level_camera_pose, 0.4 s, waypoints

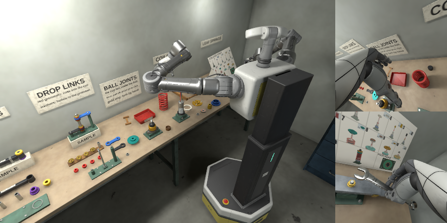R 763 851 1814, -2 100 1, -28 -1 96, 12, tips 16 34 134, 26 63 136, 6 62 134, -11 46 60. L -49 618 1302, 0 100 0, 96 0 -27, 104, tips 9 10 133, 25 -112 135, 6 -113 135, -11 -113 131. Base. Camera 987, -3 60 80, 100 5 0
R691713703498600501472499596012t500500500i500500500m500500500r500500500 L488655576500600500596500473104t500500500i500500500m500500500r500500500 B500500500

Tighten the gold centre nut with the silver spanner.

R694717710499600502453498588000t504528489i497488495m500486493r500499501 L488655576499600500596501473104
